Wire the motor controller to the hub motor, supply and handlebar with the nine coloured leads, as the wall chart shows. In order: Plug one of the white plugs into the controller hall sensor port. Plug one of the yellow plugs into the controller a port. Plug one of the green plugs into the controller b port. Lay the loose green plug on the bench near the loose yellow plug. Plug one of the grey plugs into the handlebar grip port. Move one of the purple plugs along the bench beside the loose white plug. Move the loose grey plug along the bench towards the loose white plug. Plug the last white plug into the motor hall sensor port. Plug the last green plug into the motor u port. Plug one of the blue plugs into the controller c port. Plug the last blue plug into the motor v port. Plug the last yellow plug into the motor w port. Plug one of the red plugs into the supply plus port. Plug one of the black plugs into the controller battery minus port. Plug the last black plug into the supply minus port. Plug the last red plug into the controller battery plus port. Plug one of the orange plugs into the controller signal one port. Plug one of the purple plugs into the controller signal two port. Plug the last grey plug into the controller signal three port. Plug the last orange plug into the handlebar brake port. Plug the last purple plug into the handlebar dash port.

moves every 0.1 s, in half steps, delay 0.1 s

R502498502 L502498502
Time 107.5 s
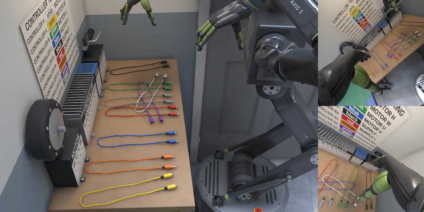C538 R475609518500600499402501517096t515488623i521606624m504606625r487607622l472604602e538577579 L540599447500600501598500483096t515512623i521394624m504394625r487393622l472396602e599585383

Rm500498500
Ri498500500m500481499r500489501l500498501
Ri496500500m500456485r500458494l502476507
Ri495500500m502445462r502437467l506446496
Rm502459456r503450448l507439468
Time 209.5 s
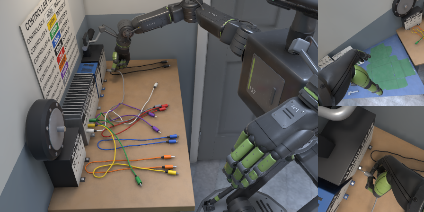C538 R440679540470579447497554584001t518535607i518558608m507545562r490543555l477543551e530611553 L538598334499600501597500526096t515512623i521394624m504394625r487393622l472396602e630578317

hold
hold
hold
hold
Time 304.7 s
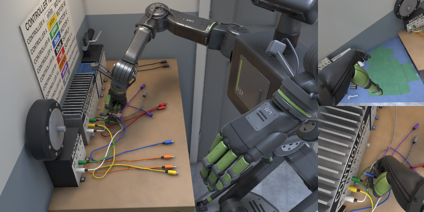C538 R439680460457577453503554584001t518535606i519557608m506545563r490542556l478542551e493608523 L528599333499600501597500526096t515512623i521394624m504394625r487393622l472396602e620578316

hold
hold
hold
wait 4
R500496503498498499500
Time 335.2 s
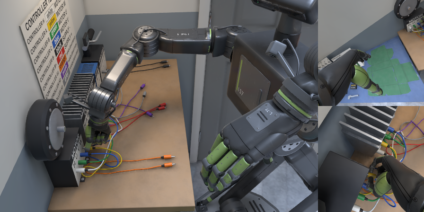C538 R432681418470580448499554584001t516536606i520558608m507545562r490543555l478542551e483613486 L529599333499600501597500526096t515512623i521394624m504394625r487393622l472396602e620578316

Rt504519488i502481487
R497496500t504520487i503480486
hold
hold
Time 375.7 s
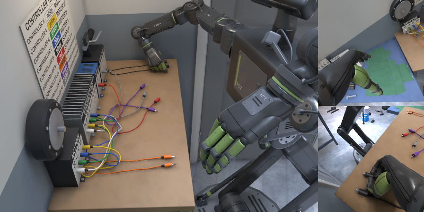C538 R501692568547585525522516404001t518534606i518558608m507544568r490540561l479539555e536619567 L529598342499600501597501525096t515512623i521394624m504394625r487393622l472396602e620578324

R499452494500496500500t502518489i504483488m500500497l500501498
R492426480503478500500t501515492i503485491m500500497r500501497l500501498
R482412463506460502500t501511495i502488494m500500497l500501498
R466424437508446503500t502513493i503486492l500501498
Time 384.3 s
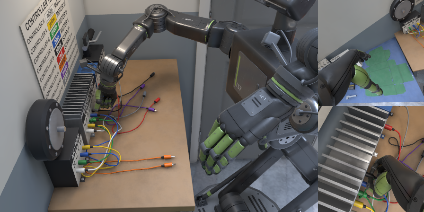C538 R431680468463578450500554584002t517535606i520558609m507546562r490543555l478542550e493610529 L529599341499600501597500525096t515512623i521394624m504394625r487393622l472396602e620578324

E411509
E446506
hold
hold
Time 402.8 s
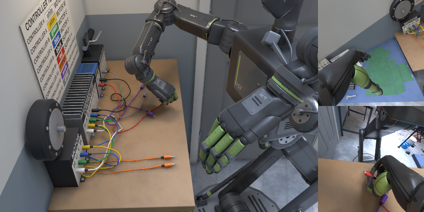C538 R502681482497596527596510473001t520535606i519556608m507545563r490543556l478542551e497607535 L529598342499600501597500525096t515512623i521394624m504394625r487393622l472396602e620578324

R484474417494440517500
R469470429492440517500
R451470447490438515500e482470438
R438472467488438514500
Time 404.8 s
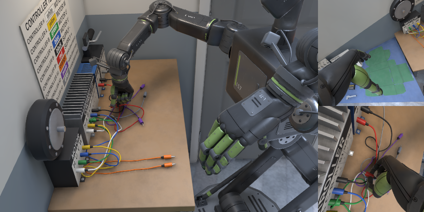C538 R449681475479585451522553582001t519535606i518556608m507545563r490543556l478542551e497609536 L529599341499600501597500525096t515512623i521394624m504394625r487393622l472396602e620578324

R492498501501494508500
R482498500500486516500
R478498501500482520500
R478498503500482520500
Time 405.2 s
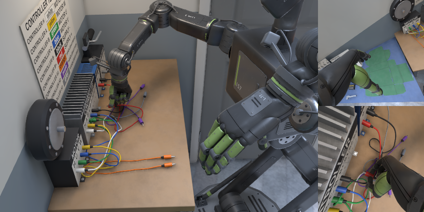C538 R446681475475583450510554584001t519535606i518556608m507545563r490543556l478542551e498609537 L529599341499600501597500525096t515512623i521394624m504394625r487393622l472396602e620578324

R478498503500482520500
R480498502500484518500
R488498501499490512500
R496498500
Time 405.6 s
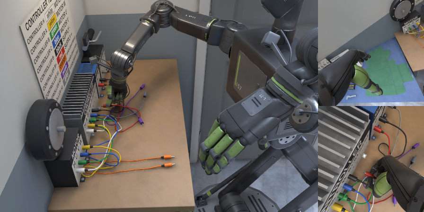C538 R441680475471580447494554584001t519535606i518556608m507545563r490543556l478542551e499610539 L529599341499600501597500525096t515512623i521394624m504394625r487393622l472396602e620578324

hold
hold
Rt501521487i505479485
R496498500
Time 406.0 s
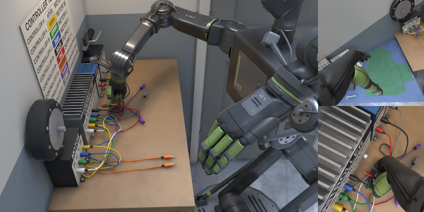C538 R441680475471579447494554584001t519535606i518556608m507545563r490543556l478542551e499610539 L529599341499600501597500525096t515512623i521394624m504394625r487393622l472396602e620578324

R492498501
R490498501500500502500
R490498501
R490498501
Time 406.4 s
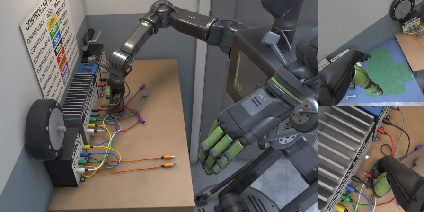C538 R439681475470579447493554584001t517535606i518556608m507545563r490543556l478542551e498610538 L529599341499600501597500525096t515512623i521394624m504394625r487393622l472396602e620578324

R490498501
R490498501
R490498501
R490498501
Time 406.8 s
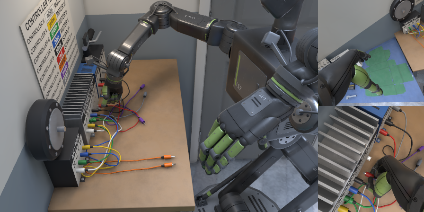C538 R436681475470579447493554584001t517535606i518556608m507545563r490543556l478542551e497610537 L529599341499600501597500525096t515512623i521394624m504394625r487393622l472396602e620578324

R490498501
R492498499
R492498501
R494498501
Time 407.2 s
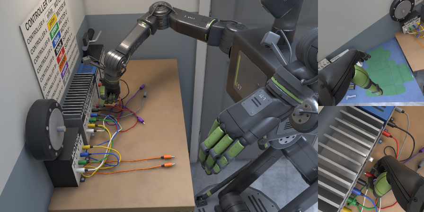C538 R434681475470579447493554584001t517535606i518556608m507545563r490543556l478542551e497610536 L529599341499600501597500525096t515512623i521394624m504394625r487393622l472396602e620578324

R498498500498502500500
R500498500
R498496502500504498500
hold
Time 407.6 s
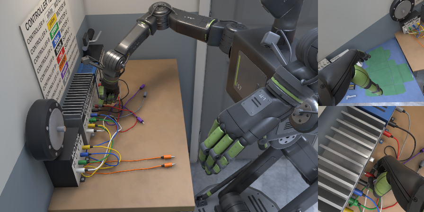C538 R433681475470579447495554584001t517535606i518556608m507545563r490543556l478542551e496611535 L529599341499600501597500525096t515512623i521394624m504394625r487393622l472396602e620578324

R498496498
R496498498
R496498498500500500500
hold
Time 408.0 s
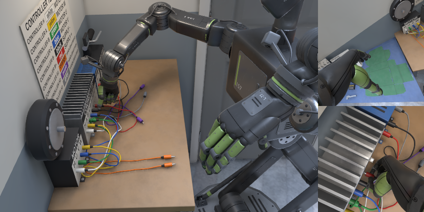C538 R433681475470579447496554584001t517535606i518556608m507545563r490543556l478542551e496611535 L529599341499600501597500525096t515512623i521394624m504394625r487393622l472396602e620578324

hold
hold
hold
R494496499500504496500
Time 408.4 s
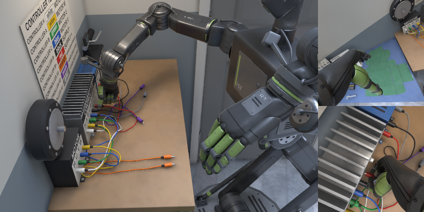C538 R433681475470579447496554584001t517535606i518556608m507545563r490543556l478542551e496611535 L529599341499600501597500525096t515512623i521394624m504394625r487393622l472396602e620578324

R490494499501508492500
R490494497501508492500
R488496497500508496500
R488496497500506498500
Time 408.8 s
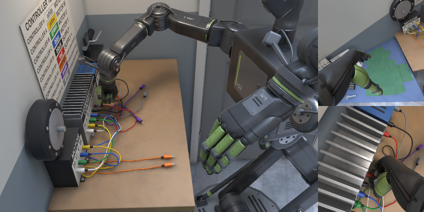C538 R432680475471581449504554584000t515535606i518557608m507545563r490543556l478542551e494611532 L529599341499600501597501525096t515512623i521394624m504394625r487393622l472396602e620578324

R486496498500506498500
R484496498500504498500
R481496496500504498500
R479494496t506520488
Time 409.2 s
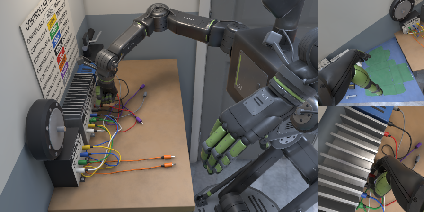C538 R431680475471582450508554584000t514535606i518557608m507545563r490543556l478542551e493611530 L529598342499600501597501525096t515512623i521394624m504394625r487393622l472396602e620578324

R481496494500502498500
R483496496
R481496496498502500500e495494489
R488496497498498502500
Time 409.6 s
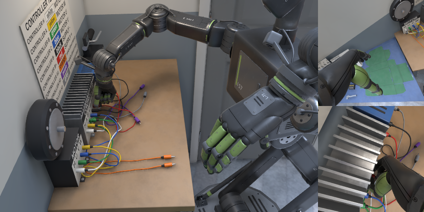C538 R431680475472582451511554584000t514535606i518557608m507545563r490543556l478542551e493610529 L530598342499600501597501525096t515512623i521394624m504394625r487393622l472396602e620578324

R494498499499494506500
R500498500499490506500
R504498500501492506500
R504498500500494504500
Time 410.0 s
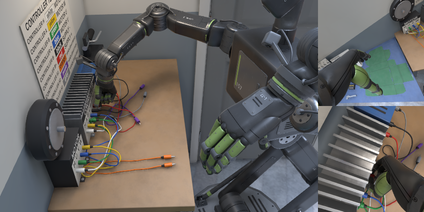C538 R431680475471581449505554584001t516535606i518556608m507545563r490543556l478542551e494610531 L529599341499600501597500525096t515512623i521394624m504394625r487393622l472396602e620578324

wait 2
Rt502516491i503484490
R502496502t501506497i501494497
R509480509t500499500i500501500
R518460516500504500500t500496501i499503500
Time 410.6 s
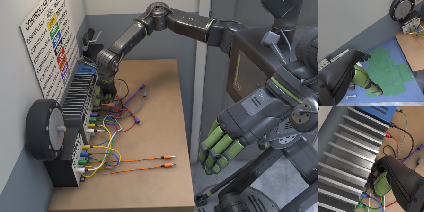C538 R431680475471581449503554584002t517534606i519557609m507545563r490543556l478542551e495609533 L529599341499600501597500525096t515512623i521394624m504394625r487393622l472396602e620578324

R536436514504520502500t500495501i500504499
R551426502508540501500t500491501i499511499m500499505r500500503l501498502
R557434475512554501500t500494500m500500506r500499504l500499503
R557450453512562499500m500500506r500498507l501498506e474460439
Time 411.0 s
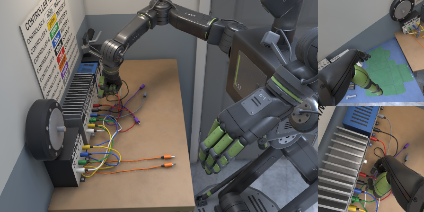C538 R439667477461582458520552583012t517527607i518565608m507544566r490543557l479541552e496603533 L529598342499600501597500525096t515512623i521394624m504394625r487393622l472396602e620578324

R554466443514566496500t500499499m499500506r500499504l500499504e468464419
R552476443513566494500r500501503
R552484445511566495500m500499503r500500502l500500502
R548490450511566495500m500500502r500500502
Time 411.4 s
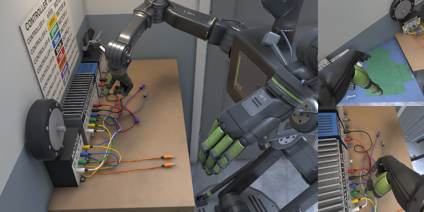C538 R450660466450586488559543568016t517525606i517569608m506544573r490542563l478540557e490597516 L529599341499600501597500525096t515512623i521394624m504394625r487393622l472396602e620578324

R547494452509564493500e482494422
R545496452509564491500r500499501l500500501e491484425
R543498455507564491500r500499501e494488432
R543500455505564491500r500499501e493504444
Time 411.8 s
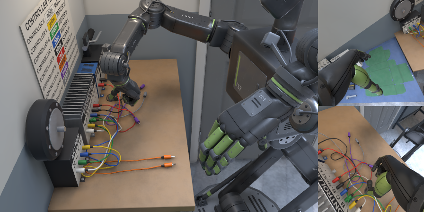C538 R460659456457588518587535535016t517525606i517569608m506544574r490541565l478539559e487595500 L529599341499600501597500525096t515512623i521394624m504394625r487393622l472396602e620578324

R543502457505564489500l501500501e495512456
R541504457503564488500r500500501
R539506459503564488500
R539506459501564488500
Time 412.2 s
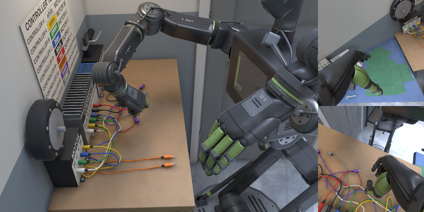C538 R470660446479590537596526491016t517525606i517569608m506544574r490540566l479539560e486598492 L529599341499600501597500525096t515512623i521394624m504394625r487393622l472396602e620578324

R541508457499564490500
R543510457497564490500
R543512459495564489500
R543514459495564489500
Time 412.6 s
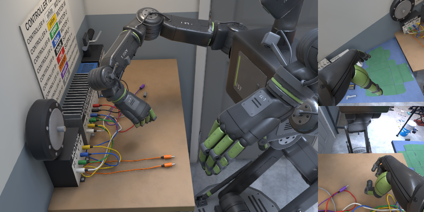C538 R480662436506591541583518447016t517525606i517569608m506544574r490540566l479539560e485601493 L529599341499600501597500525096t515512623i521394624m504394625r487393622l472396602e620578324

R545520456493564489500
R547526456491564489500
R547536458491564491500
R545546458489564493500
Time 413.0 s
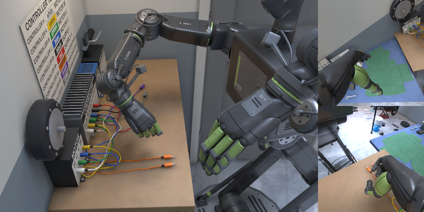C538 R490667425531591528550509414016t517525606i517569608m506544574r490540566l479539560e485605501 L529599341499600501597500525096t515512623i521394624m504394625r487393622l472396602e620578324

R538564465487560493500
R529574476489552495500
R519570488492536499500
R510556497494520501500
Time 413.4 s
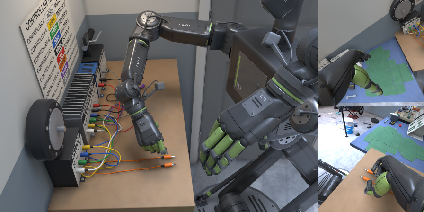C538 R498681417542590507511502401016t517525606i517569608m506544574r490540566l479539560e485610506 L529599341499600501597500525096t515512623i521394624m504394625r487393622l472396602e620578324

R504532502
hold
hold
hold
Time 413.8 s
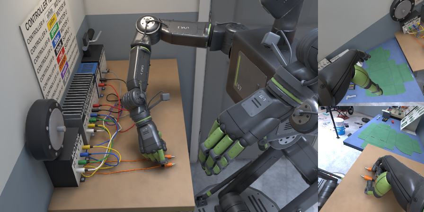C538 R498687417542591503506500400016t517525606i517569608m506544574r490540566l479539560e485613507 L529599341499600501597500525096t515512623i521394624m504394625r487393622l472396602e620578324

hold
hold
hold
R500498504
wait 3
R505496505t501505500i500495500
R507494509
R505502509
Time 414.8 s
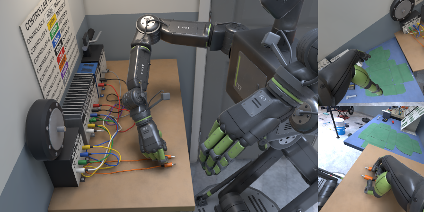C538 R499687418542591503506500400011t517528606i517566608m506544574r490540566l479539560e485612508 L529599341499600501597500525096t515512623i521394624m504394625r487393622l472396602e620578324

R501510506t500498500i500499500
R500512504t500502499i501496498m500500499r500500499l500500499
R500510504t500501500i500499500m500499500r500499500l500499500
R501508508t500503499i501495499m500500499r500500499l500500499
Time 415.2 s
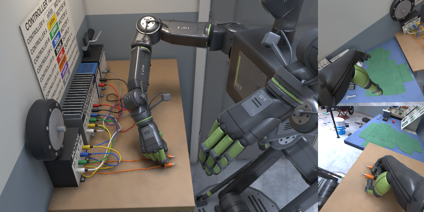C538 R499690418542591503506500400008t517530606i518563607m506543574r490540566l479539559e485614508 L529599341499600501597500525096t515512623i521394624m504394625r487393622l472396602e620578324

R499506512t500500501i500501501m500500501r500500501l500500501
R500504516
R500504518
R500504516500498500500
